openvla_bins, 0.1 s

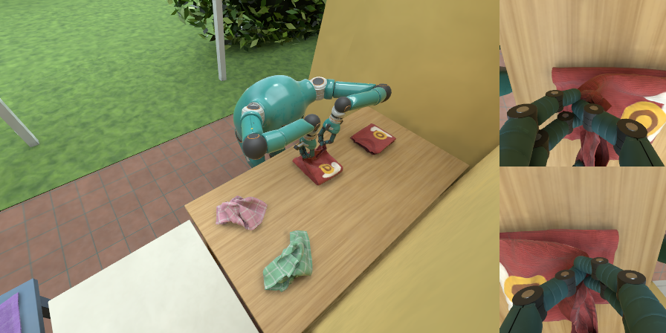R 285 -57 1193, 9 56 83, -58 -64 49, 0, tips 0 -5 146, 12 -1 145, -12 8 147. L 391 -124 1248, -16 69 71, 58 65 -50, 0, tips 0 -3 143, 12 -10 147, -12 2 144. Base. Camera 1763, 2 -65 -76

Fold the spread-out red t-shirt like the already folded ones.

124 129 136 129 125 128 0 128 128 128 128 128 128 128 128 128 125 129 137 130 128 128 1 128 128 128 128 128 128 128 128 128 128 128 128
